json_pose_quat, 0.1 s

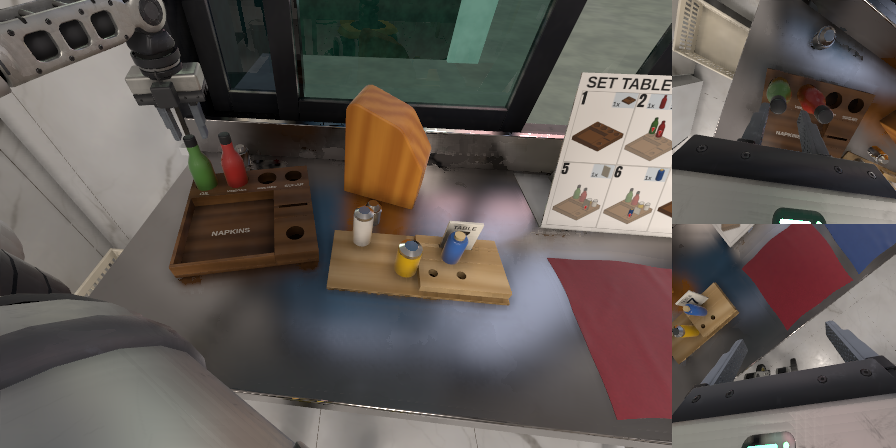R 365 -247 255, 43 0 -90, 0 -100 0, 110. L 402 572 170, 7 7 -100, 66 -75 0, 40. Base. Head 32 47. Camera 107 43 474, 58 36 -73, 54 -84 0
{"right": {"position": [0.365, -0.247, 0.255], "rotation": [0.002, 0.975, 0.001, 0.223], "gripper": 0.110}, "left": {"position": [0.402, 0.572, 0.170], "rotation": [0.018, -0.935, -0.351, -0.046], "gripper": 0.040}, "base": [0.000, 0.000, 0.000], "head": [0.565, 0.820]}

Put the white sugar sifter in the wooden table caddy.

{"left": {"position": [0.409, 0.531, 0.180], "gripper": 0.043}, "head": [0.562, 0.818]}
